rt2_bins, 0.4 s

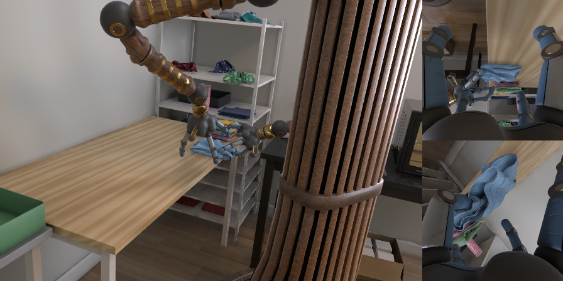R 571 -59 837, 72 53 -44, 36 26 90, 69, tips 0 -45 178, 143 0 160, 0 44 178, -146 0 158. L 441 155 900, 30 -40 -87, 21 91 -35, 195, tips 0 110 179, 110 0 179, 0 -110 179, -110 0 179. Base. Camera -821 1009 1427, 78 -54 -32, -55 -83 9

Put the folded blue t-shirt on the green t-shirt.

0 127 127 126 128 128 128 176 128 131 128 128 128 128 128 124 128 129 128 128 128 128 128 128 128 128 0 128 128 128 128 128 128 128 128 128 128 128 128 128 128 128
